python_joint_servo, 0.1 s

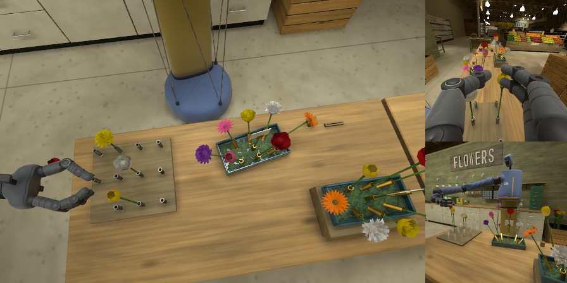R joints 48 64 -56 68 -46 65 121, 832 -501 1120, 28 95 -13, 96 -28 1, 17, tips 0 -21 177, 15 19 178, -15 19 178. Torso joints 889. Base. Camera 1036 -212 1711, -33 10 -94, 32 95 -1
arm.servo_j([0.845, 1.116, -0.986, 1.182, -0.807, 1.132, 2.115])
arm.gripper.move(0.017)
arm.move_thumb(0.000, -0.021, 0.177)
arm.move_index(0.015, 0.019, 0.178)
arm.move_middle(-0.015, 0.019, 0.178)
torso.move(0.889)
base.move(0.000, 0.000, 0.000)

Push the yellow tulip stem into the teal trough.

arm.servo_j([0.944, 1.050, -1.162, 1.014, -0.839, 1.224, 2.003])
arm.move_thumb(0.000, -0.021, 0.176)
